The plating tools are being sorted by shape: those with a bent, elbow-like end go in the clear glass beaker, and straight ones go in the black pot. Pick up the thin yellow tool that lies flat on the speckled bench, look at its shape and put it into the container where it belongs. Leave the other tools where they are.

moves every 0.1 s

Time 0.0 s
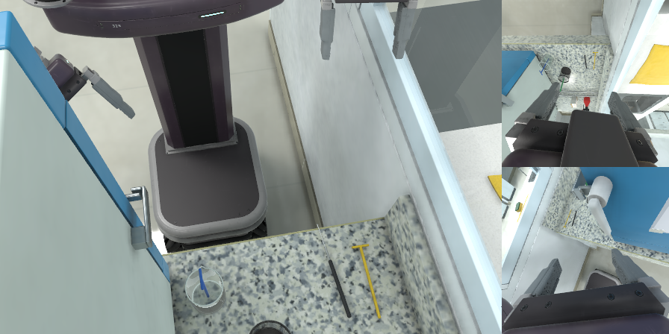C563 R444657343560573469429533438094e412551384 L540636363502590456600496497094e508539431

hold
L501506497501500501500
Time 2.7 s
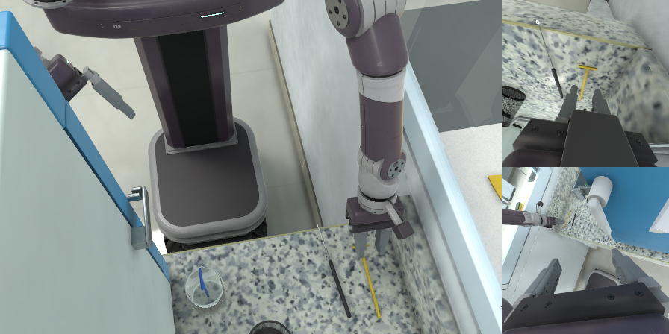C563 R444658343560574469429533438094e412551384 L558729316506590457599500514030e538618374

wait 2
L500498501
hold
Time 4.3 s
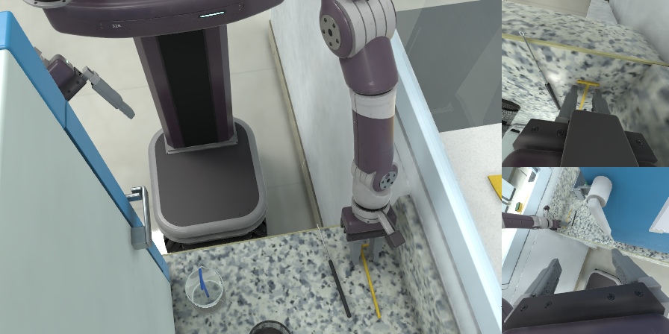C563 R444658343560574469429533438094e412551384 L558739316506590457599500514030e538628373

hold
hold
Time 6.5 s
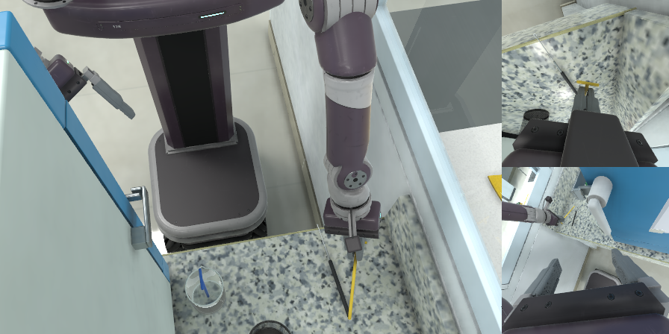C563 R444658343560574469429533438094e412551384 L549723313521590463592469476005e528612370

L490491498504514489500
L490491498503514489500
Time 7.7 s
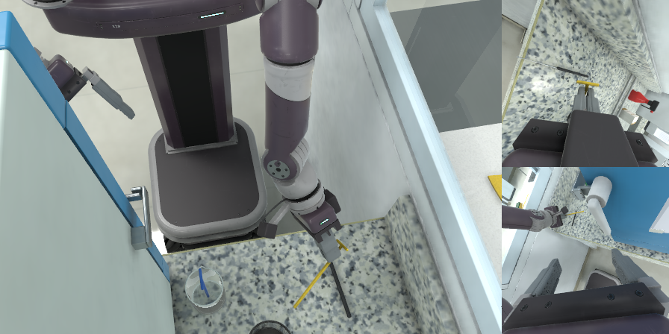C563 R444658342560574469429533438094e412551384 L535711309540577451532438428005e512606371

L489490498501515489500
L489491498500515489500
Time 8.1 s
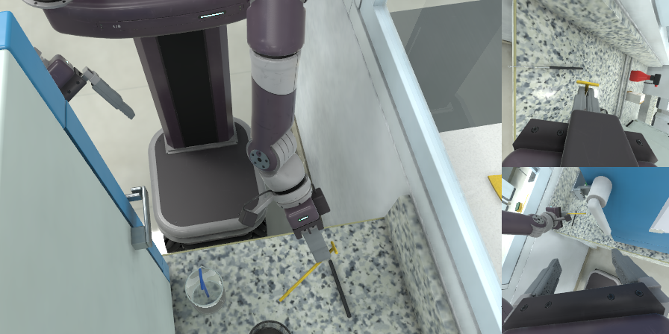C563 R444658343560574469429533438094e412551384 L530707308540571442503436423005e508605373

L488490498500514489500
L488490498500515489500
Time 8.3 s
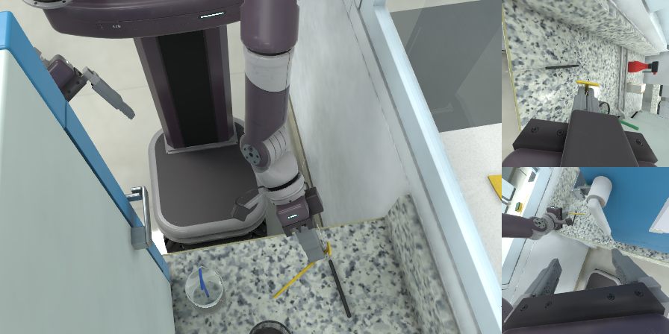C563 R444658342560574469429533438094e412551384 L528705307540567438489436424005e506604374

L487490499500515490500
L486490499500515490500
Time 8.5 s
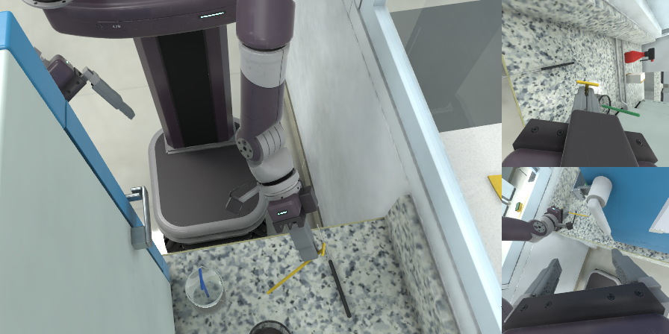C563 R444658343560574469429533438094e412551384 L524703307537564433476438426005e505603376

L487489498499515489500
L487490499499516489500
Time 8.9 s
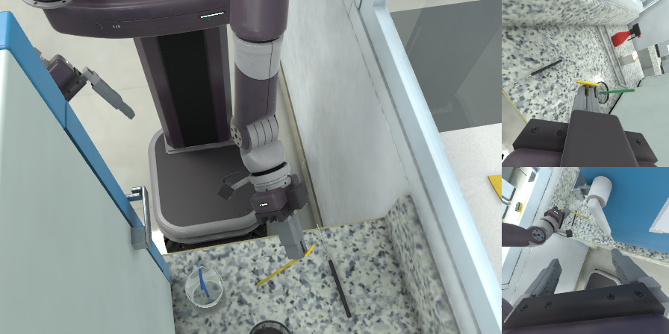C563 R444658342560574469429533438094e412551384 L519699306532559425452442434005e504602378

L485489499498515490500
L484490501498515490500
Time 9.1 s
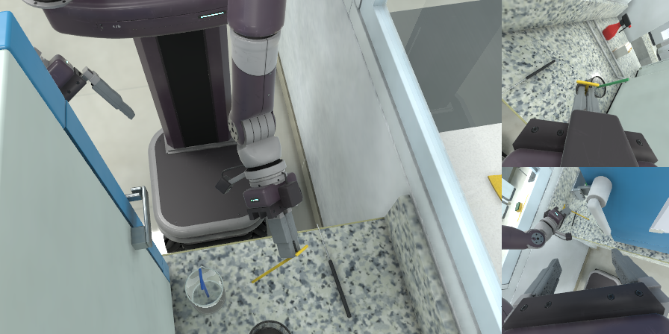C563 R444658343560574469429533438094e412551384 L516697306527555421440446441005e503601379

L484490500498516490500
L484490500498516490500e499496501
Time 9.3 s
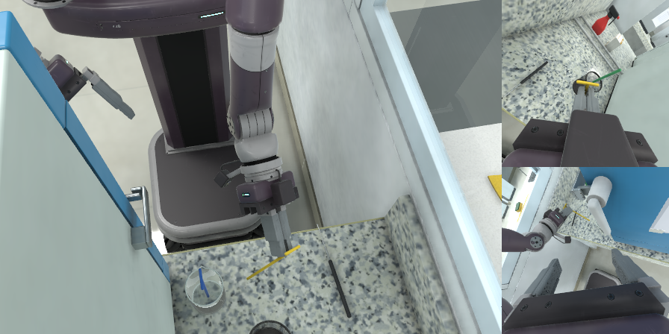C563 R444658343560573469429533438094e412551384 L512694306522552418429450450005e503600380

Re500499499 L484490501498516491500e499495499
L483490501498516491500
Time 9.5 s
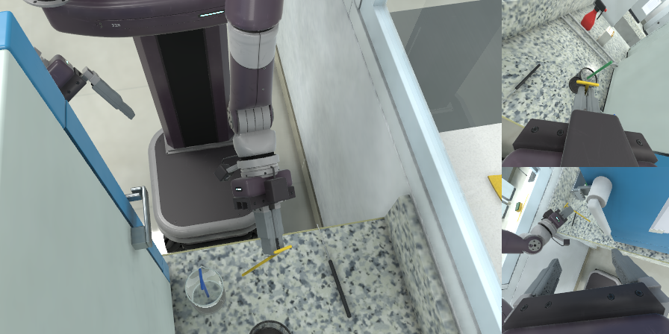C563 R444658342561574469429533438094e412551384 L507692306514549414418457462005e502599380

L483490502497515490500
L483491503497515490500
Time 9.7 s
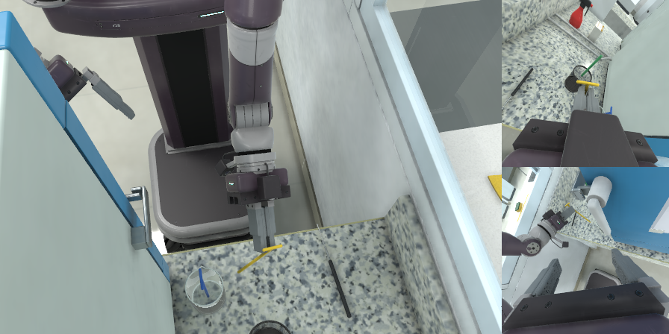C563 R444658342560574469429533438094e412551384 L503690306508546412411463472005e502598380

L482490502497516491500
L482490502496516491500
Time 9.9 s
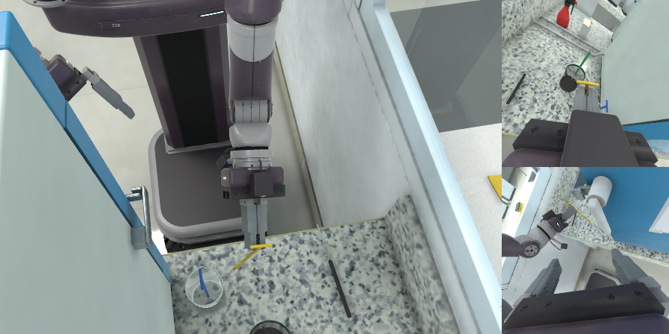C563 R444658343560573469429533438094e412551384 L499688307500544410406469484005e502598381

L482491503496516491500
Re500500501 L482491503496516491500e501496496
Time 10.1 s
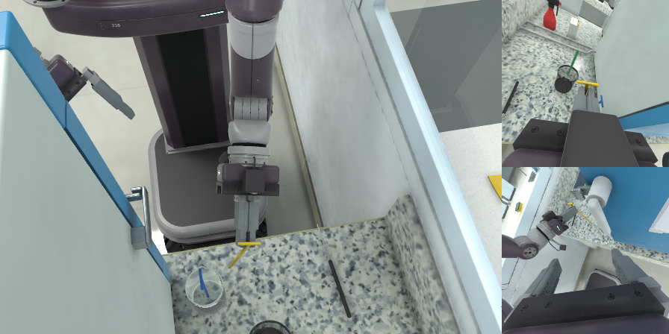C563 R444658342560574469429533438094e412551384 L495686307493541409403476497005e503597382

L482491504496516491500e501496496
L481491504495516491500e502498500
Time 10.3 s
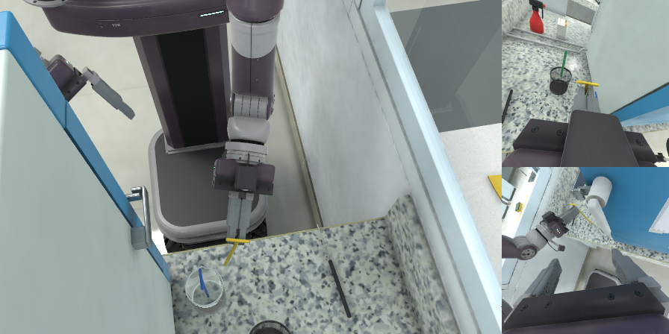C563 R444658342560573469429533438094e412551384 L491684308485539409402483509005e503596381

L481491504494515492500e502499501
L483492504495515492500
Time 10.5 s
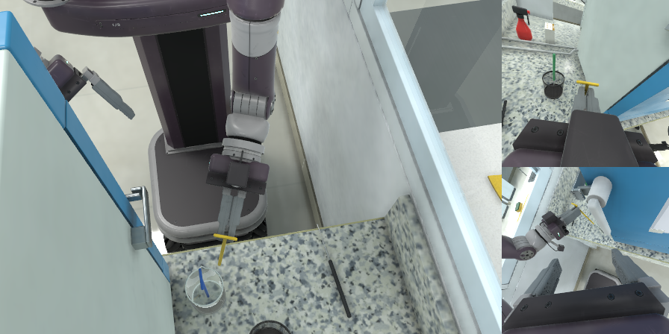C563 R444658342560573469429533438094e412551384 L487682309477537410403490521005e503596381

L484493504495514492500
L488495504496510494500
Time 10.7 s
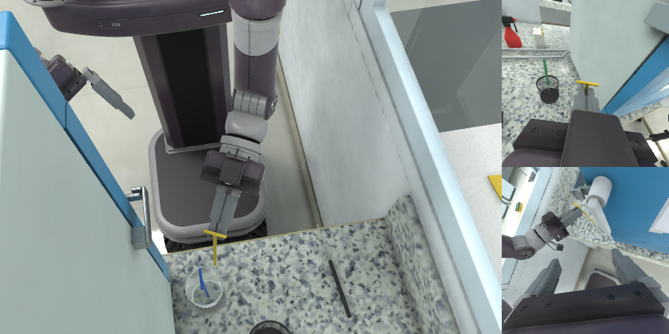C563 R444658342560574469429533438094e412551384 L483681309471535411405497530005e503595381

L492497503497507496500
L496498502
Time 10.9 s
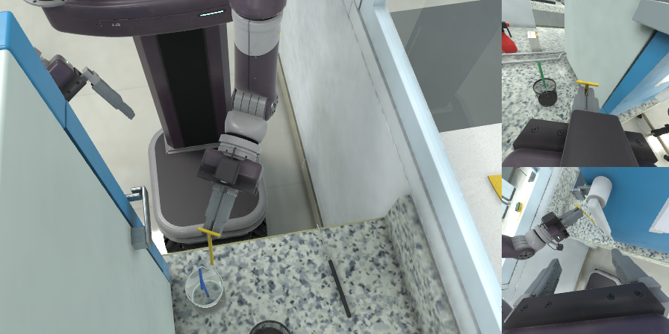C563 R444658342560574469429533438094e412551384 L482681310468534412406500534005e504595381

hold
L500499501500501500500
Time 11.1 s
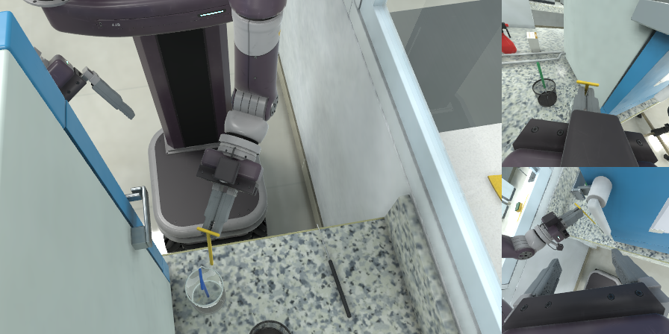C563 R444658342560574469429533438094e412551384 L482681310468534412406500534005e504595381

hold
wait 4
L501499502
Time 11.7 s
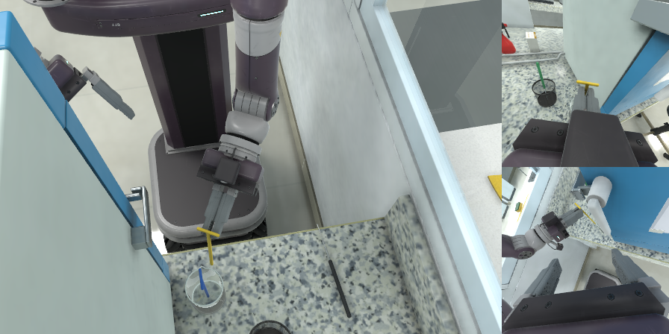C563 R444658342560574469429533438094e412551384 L482681309467534412406500535005e504595381

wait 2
L500499501
hold
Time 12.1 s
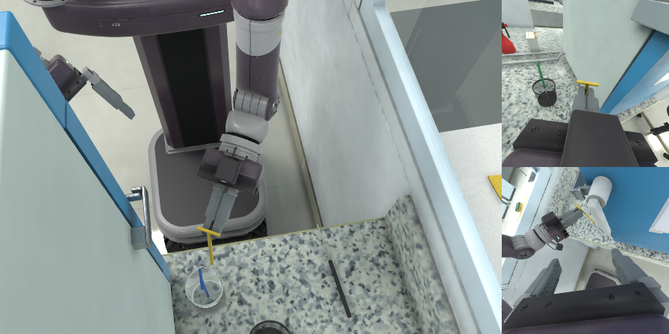C563 R444658342560574469429533438094e412551384 L482681310467534412406500535005e504595381

L498502498
L496508493
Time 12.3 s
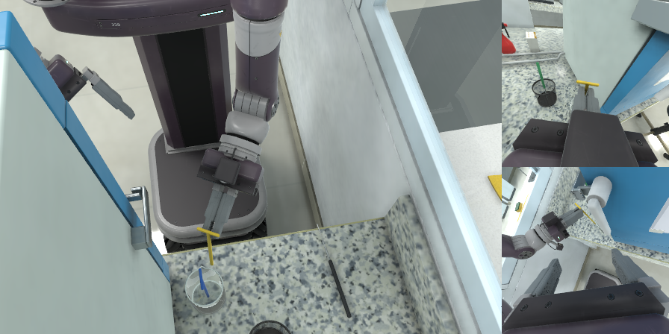C563 R444658343560574469429533438094e412551384 L482681309467534412406500535005e504596381

L495514491
L495517494
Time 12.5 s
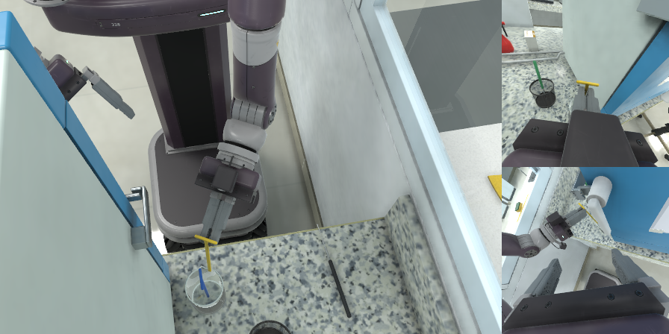C563 R444658343560574469429533438094e412551384 L481684307467534412406500535005e503599379

L497521497
L499527499
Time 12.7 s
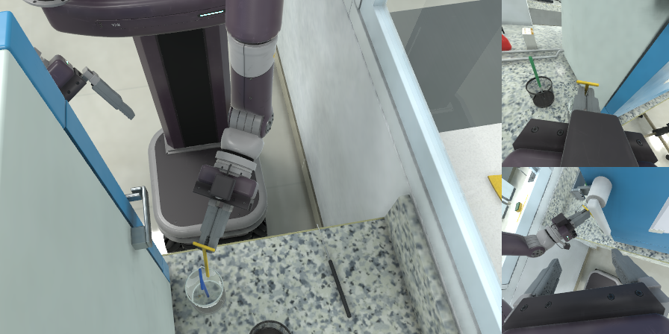C563 R444658342560574469429533438094e412551384 L480689306467534412406500535005e502604377

L500531500
L501533500
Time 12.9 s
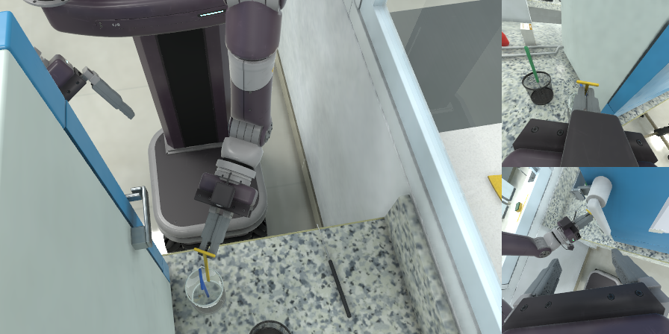C563 R444658343560574469429533438094e412551384 L479697305467534412406500535005e502611375

L501530500
L501525501
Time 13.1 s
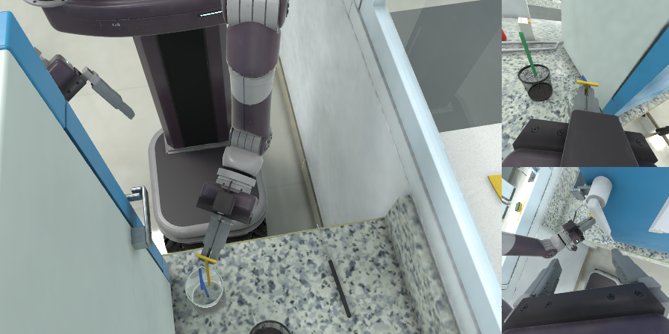C563 R444658342560574469429533438094e412551384 L479704305467534412406500535005e502617374

L500519501
L500513502
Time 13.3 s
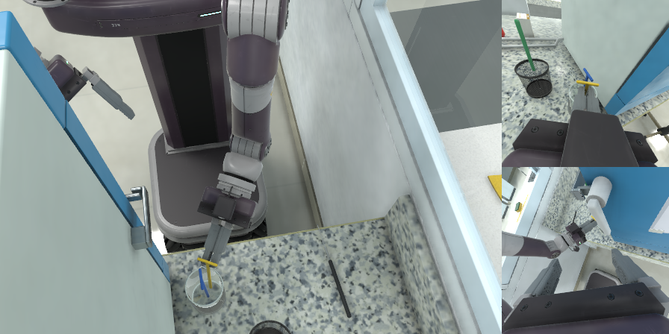C563 R444658342560574469429533438094e412551384 L479708305467534412406500535005e502622374

L501506501
L501503502
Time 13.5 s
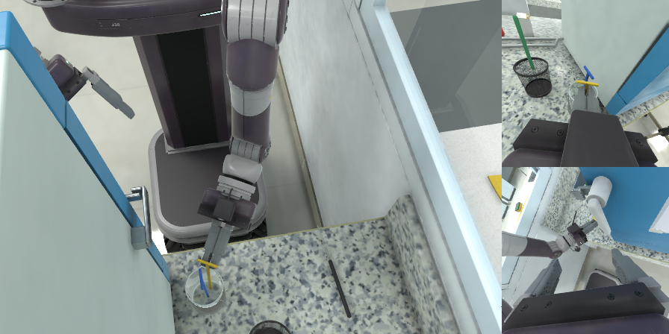C563 R444657343560573469429533438094e412551384 L479709305467533412406500535005e502623373

hold
hold
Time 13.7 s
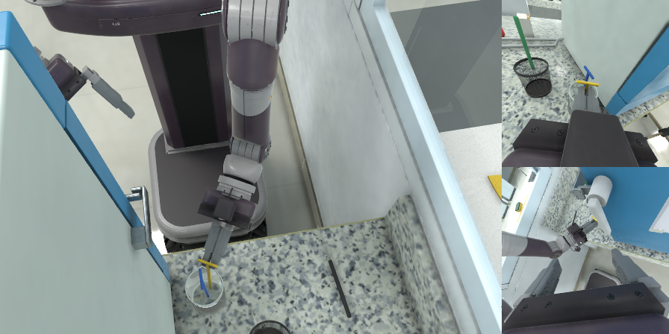C563 R444658343560573469429533438094e412551384 L479709305467533412406500535005e502624373

L501503502501500500519
hold
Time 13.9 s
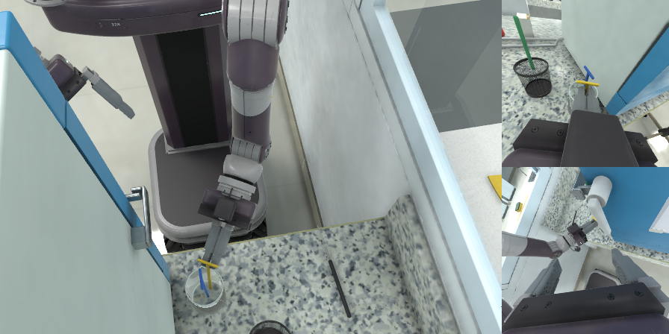C563 R444658343560573469429533438094e412551384 L480709305467533412406500535009e502624373

L500502501
hold
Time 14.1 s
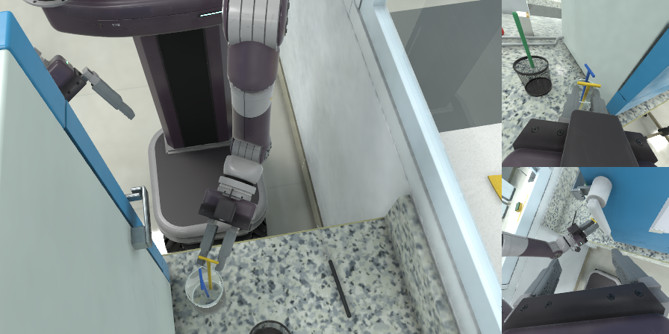C563 R444658342560574469429533438094e412551384 L480710305467534412406499535024e502624373

L502497506502500499500
L507493515505500498500
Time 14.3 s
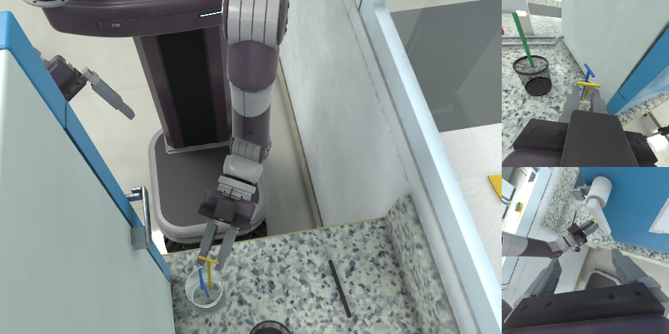C563 R444658342560574469429533438094e412551384 L480710305467535412406500535024e502623374

L510488522509500497512
L510483526513500495500
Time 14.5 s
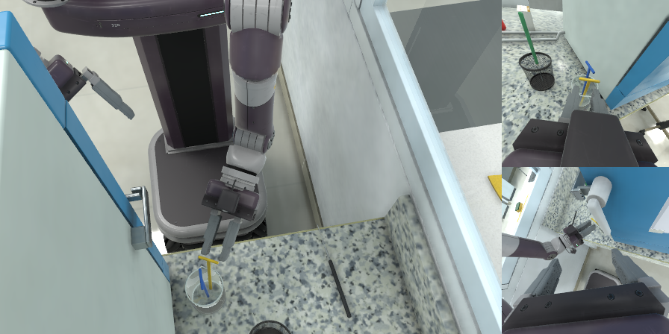C563 R444658342561573469429533438094e412551384 L482708310468541415406499535028e503616375

L510478526514500495540
L509475524514500495540
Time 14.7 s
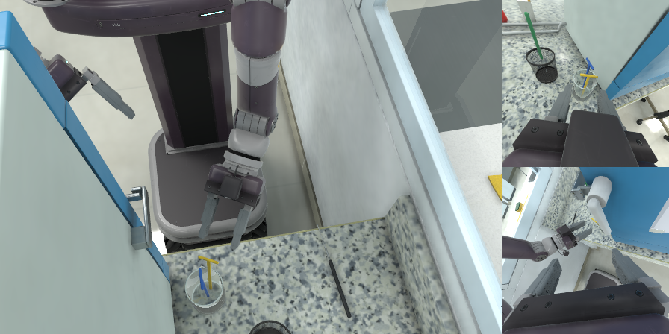C563 R444658343561573469429533438094e412551384 L484703316470552420406500535065e504606377

L507477520512500496529
L505481514509500497500
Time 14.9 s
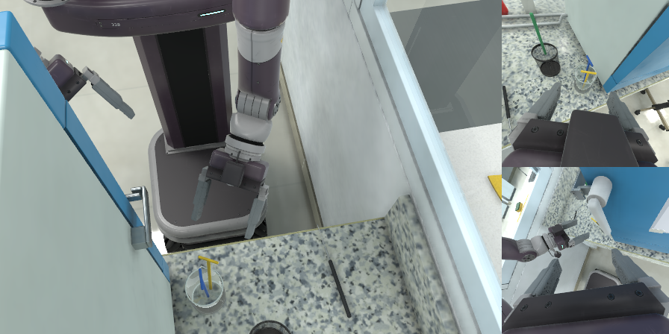C563 R444658343561573469429533438094e412551384 L486698320472560425406500535094e504596380

L503487508506500498500
hold
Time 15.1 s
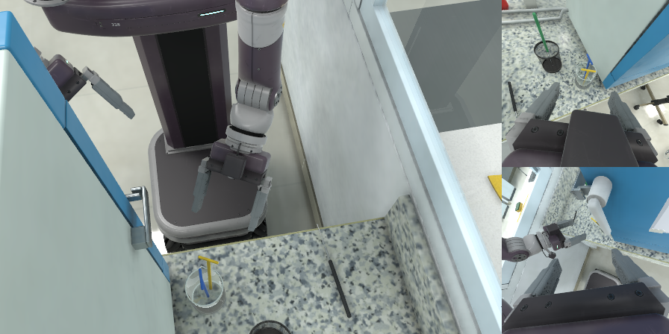C563 R444658343561573469429533438094e412551384 L487695322473564428406500534094e504591381

L500498501
hold
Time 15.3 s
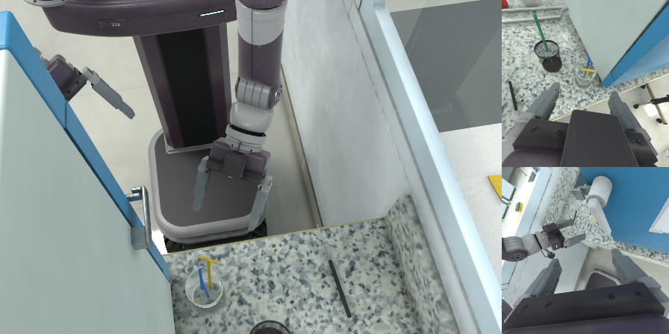C563 R444658343560573469429533438094e412551384 L487695322473564428406499535094e504591382

hold
hold
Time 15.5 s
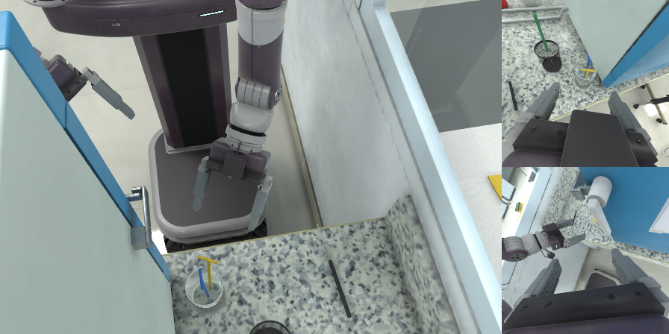C563 R444658342560574469429533438094e412551384 L487695322473564428406499535094e504591382

hold
hold
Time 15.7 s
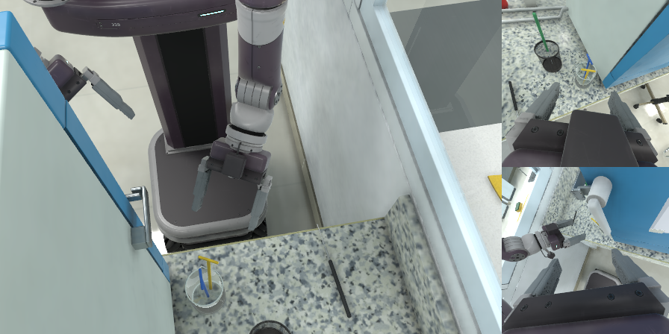C563 R444658343560574469429533438094e412551384 L487695322473564428406499535094e505591382

hold
hold
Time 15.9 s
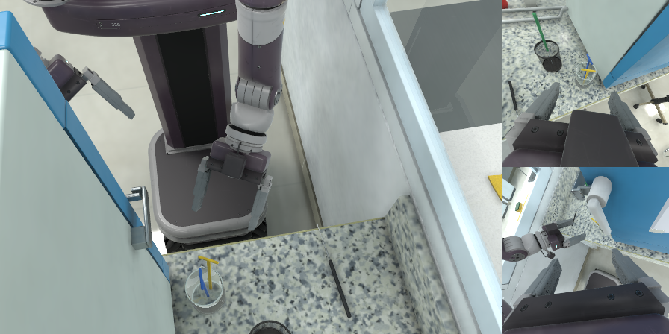C563 R444658342560574469429533438094e412551384 L487695322473564428406499535094e505591382

hold
hold
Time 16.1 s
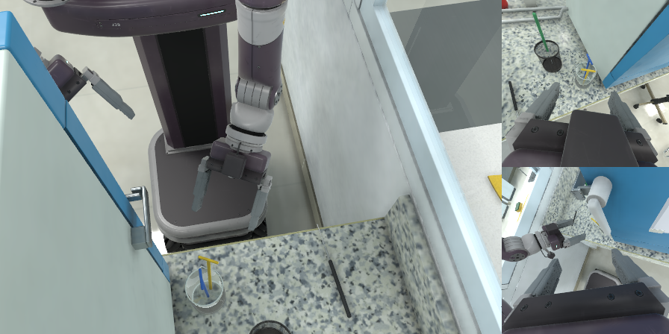C563 R444658342560574469429533438094e412551384 L487695322473564428406499535094e505591382

done
